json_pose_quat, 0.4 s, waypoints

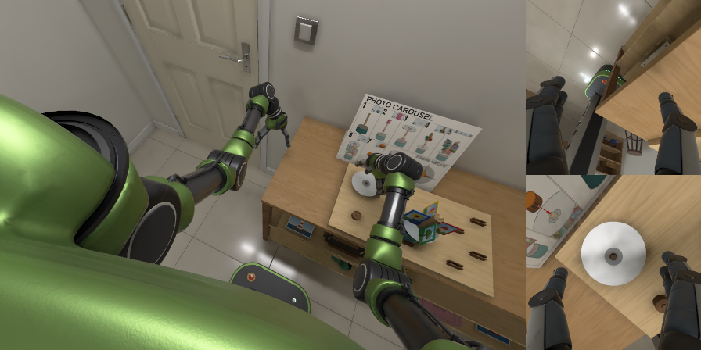R 658 -172 91, 15 -13 -98, -63 -77 0, 126, tips 0 -76 145, 12 74 146, -12 74 147. L 638 251 97, -30 -2 -95, 53 -84 -15, 126, tips 0 75 145, 12 -74 147, -12 -74 147. Base. Camera 95 30 870, 44 22 -87, 44 -90 0
{"right": {"position": [0.658, -0.172, 0.091], "rotation": [0.034, 0.937, -0.335, 0.091], "gripper": 0.126, "thumb": [0.000, -0.076, 0.145], "index": [0.012, 0.074, 0.146], "middle": [-0.012, 0.074, 0.147]}, "left": {"position": [0.638, 0.251, 0.097], "rotation": [0.035, -0.947, -0.283, 0.147], "gripper": 0.126, "thumb": [0.000, 0.075, 0.145], "index": [0.012, -0.074, 0.147], "middle": [-0.012, -0.074, 0.147]}, "base": [0.000, 0.000, 0.000]}

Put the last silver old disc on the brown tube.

{"right": {"position": [0.664, -0.177, 0.045], "rotation": [0.032, 0.936, -0.339, 0.087], "middle": [-0.012, 0.075, 0.146]}, "base": [0.000, 0.000, 0.001]}
